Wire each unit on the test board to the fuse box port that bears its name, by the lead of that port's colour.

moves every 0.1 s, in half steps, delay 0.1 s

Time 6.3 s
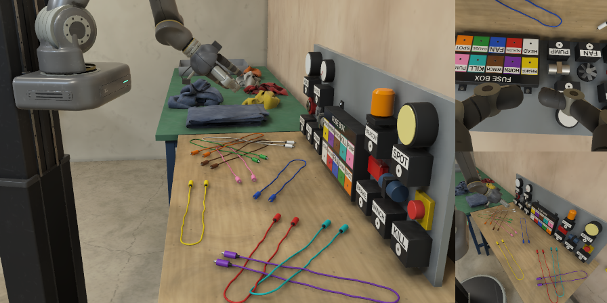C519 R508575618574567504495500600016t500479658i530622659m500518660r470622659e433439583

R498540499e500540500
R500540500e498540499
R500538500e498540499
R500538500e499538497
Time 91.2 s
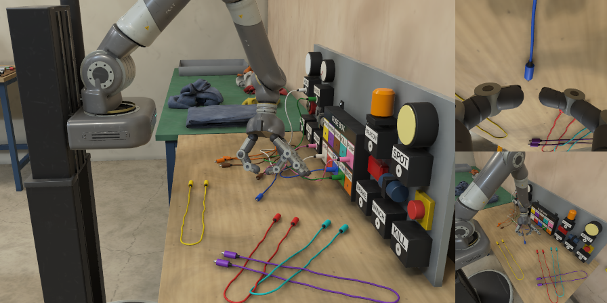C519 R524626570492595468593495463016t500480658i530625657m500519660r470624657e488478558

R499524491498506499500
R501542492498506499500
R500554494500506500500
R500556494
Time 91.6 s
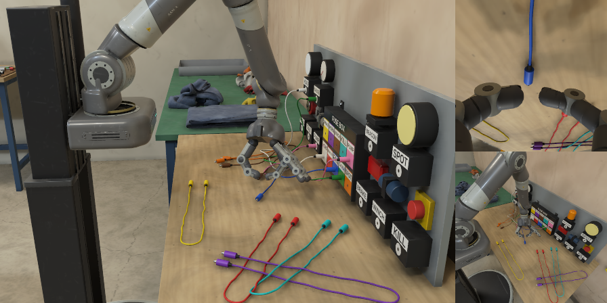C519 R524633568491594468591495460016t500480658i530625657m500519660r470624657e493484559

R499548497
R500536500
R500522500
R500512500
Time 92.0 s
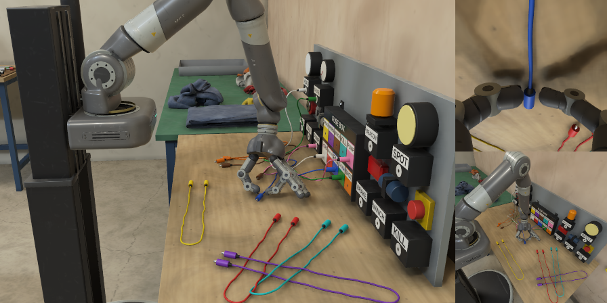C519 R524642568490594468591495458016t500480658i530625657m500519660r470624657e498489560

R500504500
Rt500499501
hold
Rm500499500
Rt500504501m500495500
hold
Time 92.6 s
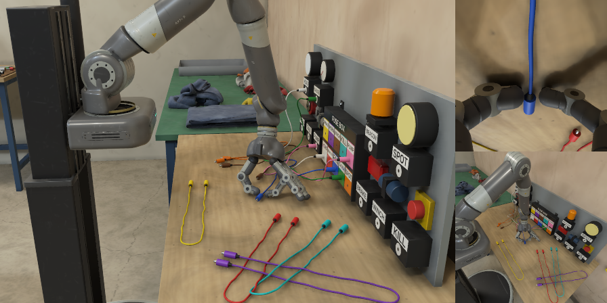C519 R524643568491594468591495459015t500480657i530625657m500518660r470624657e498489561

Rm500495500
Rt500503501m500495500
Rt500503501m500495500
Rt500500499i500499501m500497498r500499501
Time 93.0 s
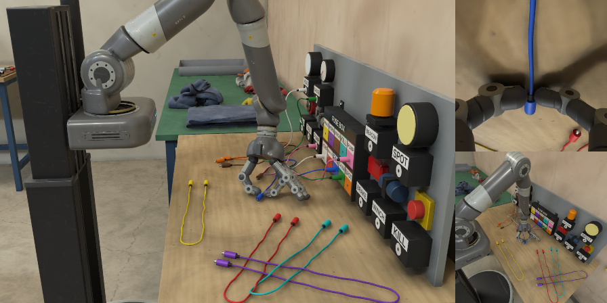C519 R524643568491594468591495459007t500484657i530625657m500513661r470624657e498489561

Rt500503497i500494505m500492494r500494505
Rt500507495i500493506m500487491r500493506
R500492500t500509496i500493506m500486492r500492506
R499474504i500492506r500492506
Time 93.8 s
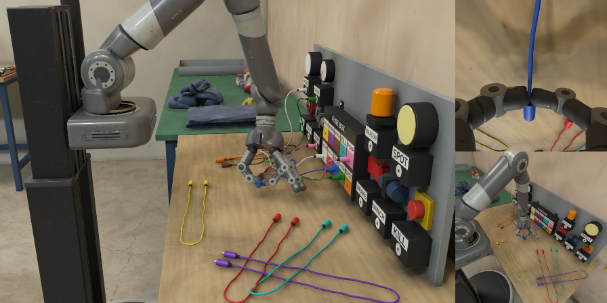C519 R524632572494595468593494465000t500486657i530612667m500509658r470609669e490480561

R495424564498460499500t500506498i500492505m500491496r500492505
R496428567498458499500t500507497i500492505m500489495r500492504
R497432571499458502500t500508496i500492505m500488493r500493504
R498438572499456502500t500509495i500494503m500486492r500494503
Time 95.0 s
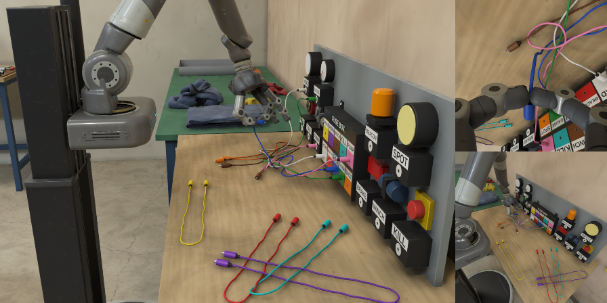C519 R525603621526594479577492563000t500486658i530594677m500509660r470595676e476469574

R522542579503454499500
R524542578503454499500
R527542576503454499500
R529542577503454499500
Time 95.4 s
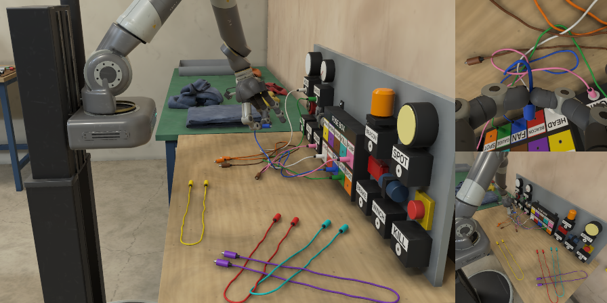C519 R529611637531594489554492584000t500486658i530594677m500509660r470595676e482476580

R531542578503454499500
R533544577504454500500
R538544574504454501500e546558515
R541542573502456501500e546564515
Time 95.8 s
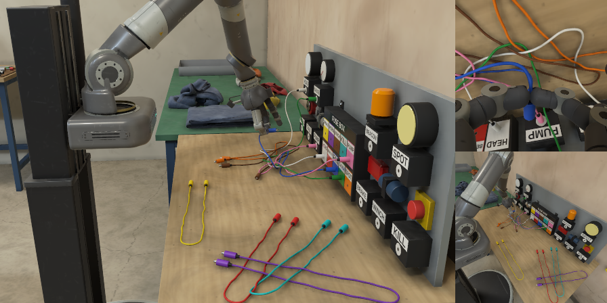C519 R537622657532595503518491598000t500486658i530594677m500509660r470595676e494490587

R546542571503458499500
R547540567504460500500
R552536554504470500500
R555530540503480499500
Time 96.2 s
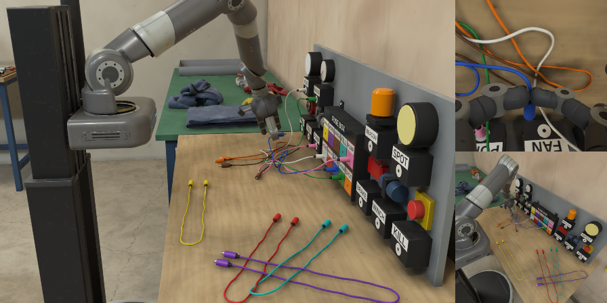C519 R545630671530595512490490599000t500486658i530594677m500509660r470595676e500501590

R550524527503490499500
R539516515
R526508505
Rt500507496m500489494r500499500
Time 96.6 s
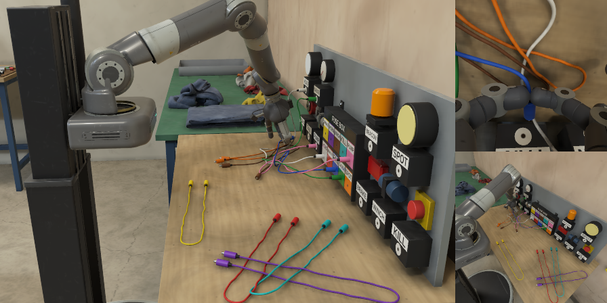C519 R555636678528595516481489598000t500486658i530594677m500509660r470595676e505512593

R503500499t500505498i500499500m500493497r500498500
Rr500499500
Ri500501500m500492496
Ri500501500r500501500
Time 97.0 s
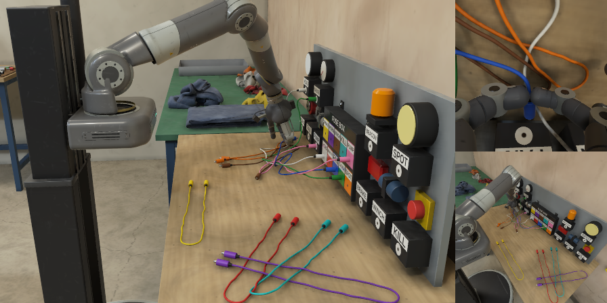C519 R557636678529594516481489597000t500486658i530593677m500509660r470593677e505513593

hold
hold
R507494498493500502500
R511490498488500504500
R513494499t500506497m500491495
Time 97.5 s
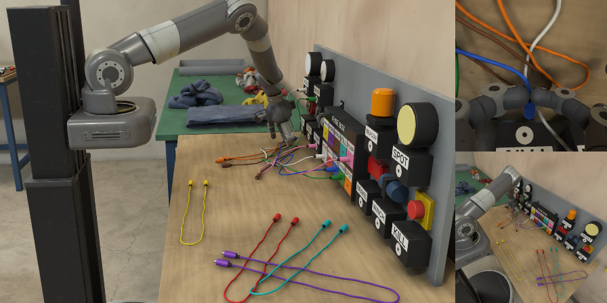C519 R558635677528595513481492598000t500486658i530594677m500509660r470594676e505513594

R517498500t500507496m500490494
R522498500t500505497m500492496
R523500500
R519500501
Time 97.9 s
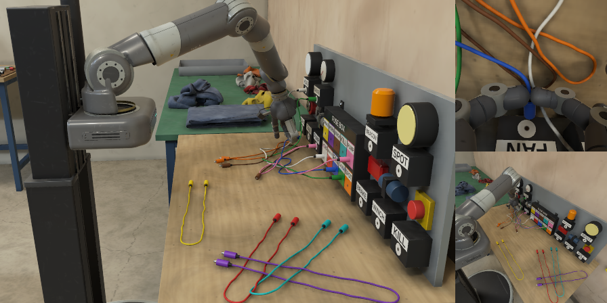C519 R562634677527596511481494598000t500486658i530594677m500509660r470594677e506516595

R515500501
hold
hold
hold
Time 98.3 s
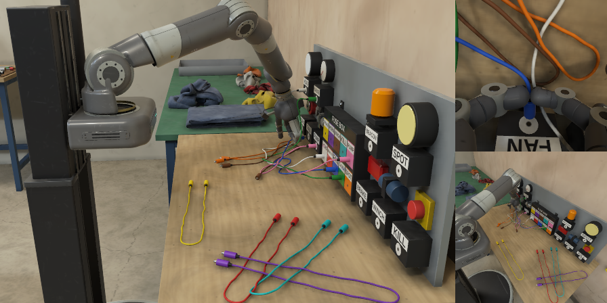C519 R564635678527596511481494598000t500486658i530594677m500509660r470594677e506517595

hold
R504498501504502501500
R506498502507506503500
R506498500506506502500
R506500500
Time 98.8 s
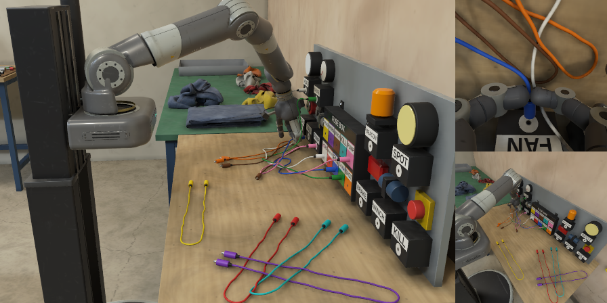C519 R565635678526596513483491598000t500486658i530594677m500509660r470594677e507517594

R508500501502500501500
R512498502
R514494508
R515492512
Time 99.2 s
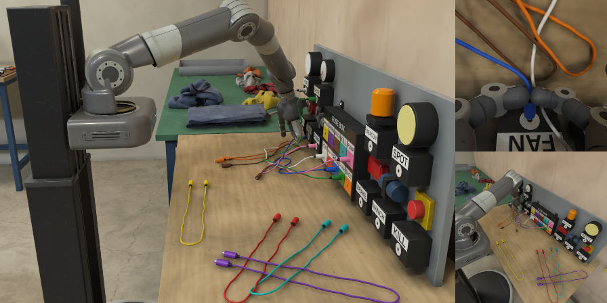C519 R567634678526596514484490598000t500486658i530594677m500509660r470594677e508519594

R520492510t500507496m500490494
R525492507t500508495m500489493
R530492505t500509495m500487493
R531494503t500510494m500486492
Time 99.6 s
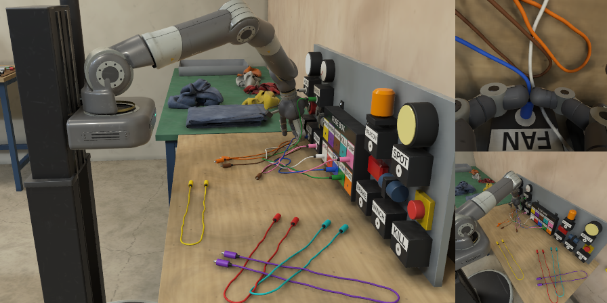C519 R569633680525596514484490598000t500485659i530594677m500508660r470594677e508521595

R526496504t500511494m500485492
Rt500512493m500485491
R518496503e504506495
R510496502
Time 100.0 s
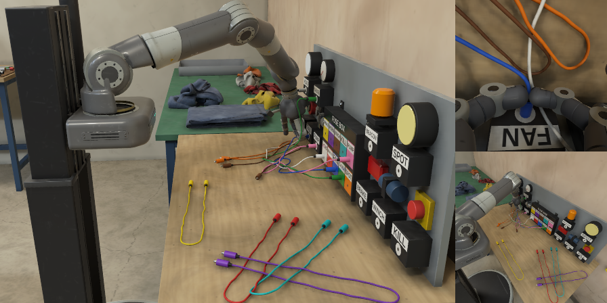C519 R569633680525596514485490598000t500485659i530594677m500508659r470594677e508521595

R502498501
R496496500
R496498500
R496498500
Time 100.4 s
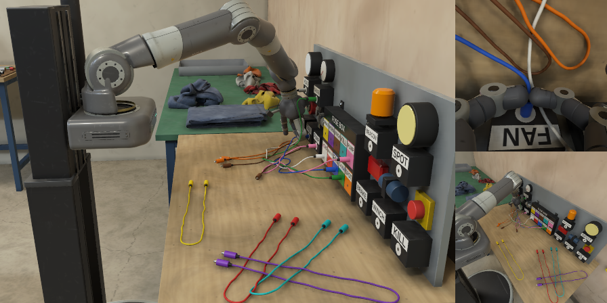C519 R569633680526595514485489598000t500485659i530594677m500508659r470594677e508520594

hold
hold
R495498502i500501500r500501500
Rt500508495i500508496m500491494r500508496
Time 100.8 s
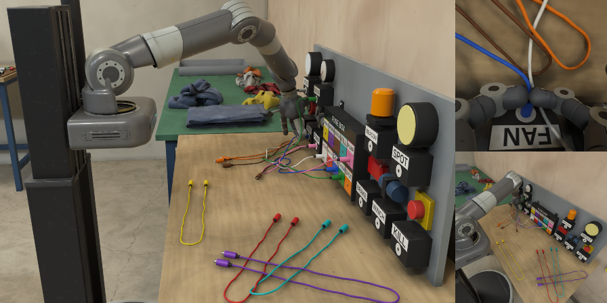C519 R569633680526596514484490598000t500485659i530594677m500508659r470594677e508520594

R492494503t500500497i500517491m500502498r500519490
R490488503t500495499i500527482m500510500r500527482
R487474501t500494499m500511501
R486458497t500494500i500513490r500511491
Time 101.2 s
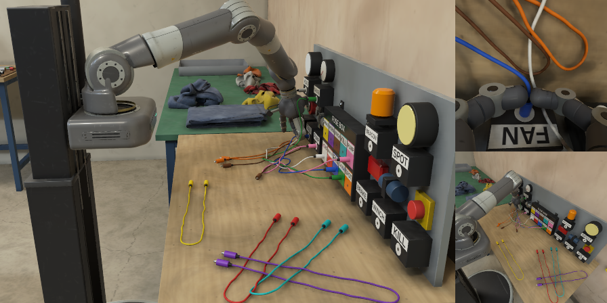C519 R567632680526596514484489598007t500482658i530616664m500513658r470616664e507518594

R477444493498500499500t500497500i500506495m500504501
R466430489494500498500t500499500i500502498
R453412482488500498500r500505495e467428490
R448402474482500497500t500501500i500501499r500504496
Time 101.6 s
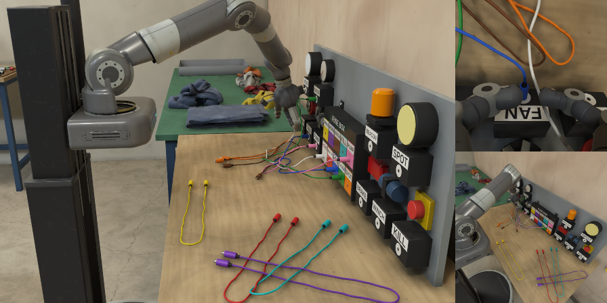C519 R562620679527595513484491598017t500479658i530624657m500519660r470623659e504508592

R450402464475500497500r500504496
R449406459471500498500i500504496r500505494
R452408456469502497500i500503497r500505494
R458416446473500498500
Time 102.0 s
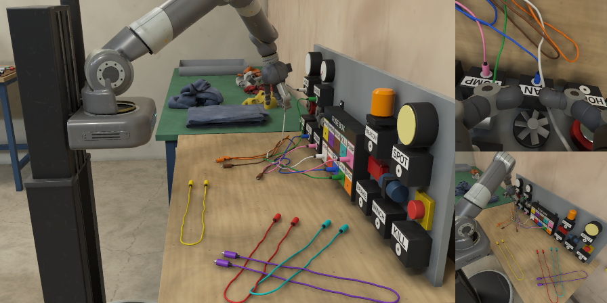C519 R550597670530595495483510598017t500479658i530623659m500519660r470624657e490488592

R470444420485496499500r500501498e463442456
R486476390498494499500r500501499e473442419
R498500375504494501500e473448407
R502512375506492502500e473458408
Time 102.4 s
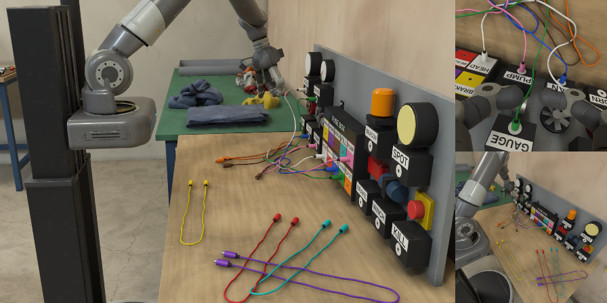C519 R545587651532594490480518596017t500479658i530622659m500519660r470621660e482475577

R505518378506492502500r500505496e470466414
R508518377506492502500e470470420
R510518378506494502500r500502498e471476425
R512518378506494502500
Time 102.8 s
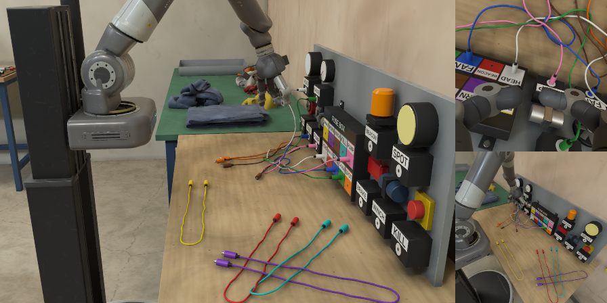C519 R546591624532595496474513596017t500479658i530622659m500519660r470625657e476468559

R512520378504492501500
R512520378504492501500
R512522378506494500500
R514524379506494500500e484506423
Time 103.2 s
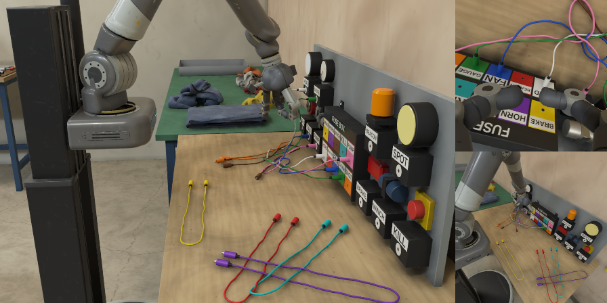C519 R549595598532595502468509594017t500479658i530622659m500519660r470625657e469466545

R511526380506492502500
R511528380506492502500
R511530380506494502500
R511530380504494501500
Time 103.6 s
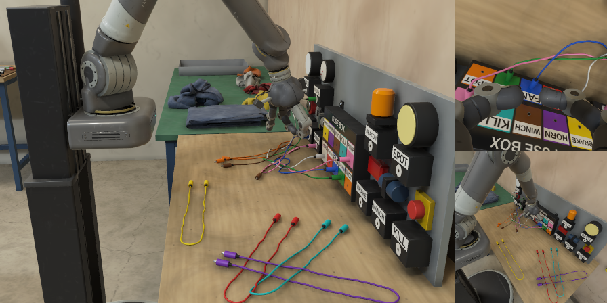C519 R551601571530595508463504593017t500479658i530622659m500519660r470625657e467470526

R510532382504494500500
R508534383506494500500
R506538383506494502500
R506542383504494501500
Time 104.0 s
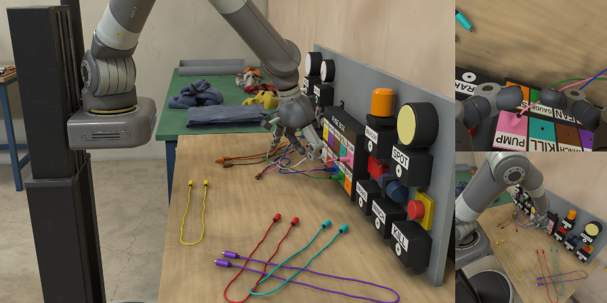C519 R553608545529595514458499591017t500479658i530622659m500519660r470625657e463480505

R505548391504494501500e480566416
R504550403504494501500e483570425
R514550422502496501500
R523546445500498500500
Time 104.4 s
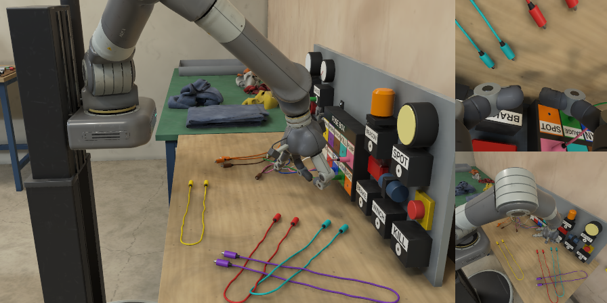C519 R554617525527594518454496589017t500479658i530622659m500519660r470625657e460492491

R526536471
R521526489
R512514496
hold
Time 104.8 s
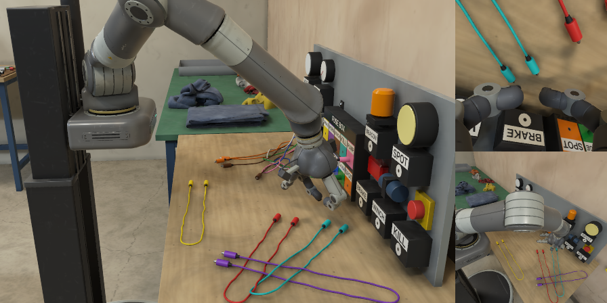C519 R559626517527594519453495588017t500479658i530622659m500519660r470625657e463501487

hold
hold
hold
hold
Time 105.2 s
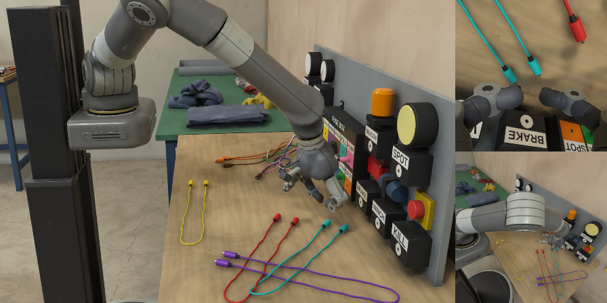C519 R560626517527594519453496588017t500479658i530622659m500519660r470625657e464501487

R499518502t500496500m500503500
R499536502502502501500
R500550500
R500556500
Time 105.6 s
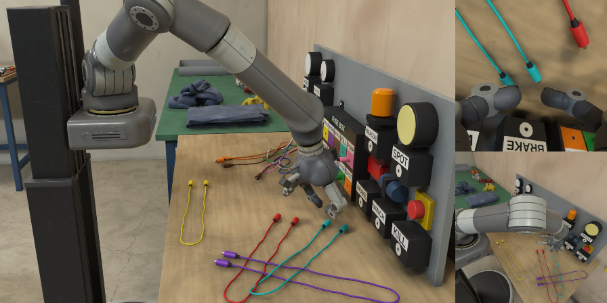C519 R560633517527594519454495589022t500476658i530622659m500522660r470625657e467505486

R500552500
R499542502
R498530499
R500520500
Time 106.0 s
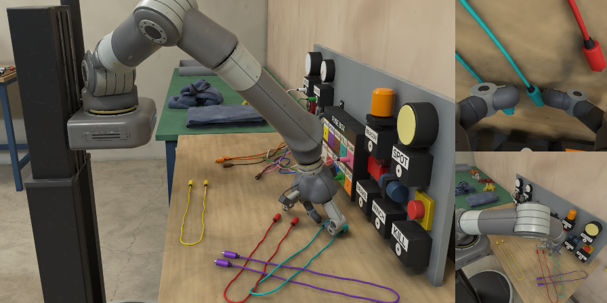C519 R559643517527594519454495589023t500476658i530622659m500522660r470625657e470511486

R500510500
Ri500502498
Ri500502498
Rt500499502
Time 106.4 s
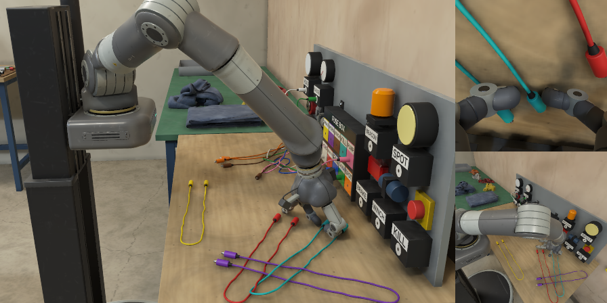C519 R560643517527594519454495589023t500476656i530623658m500522660r470625657e471511486

Ri500503497
Rt500503502i500502498m500496500
Rt500504501m500495500
Rt500504501m500495500
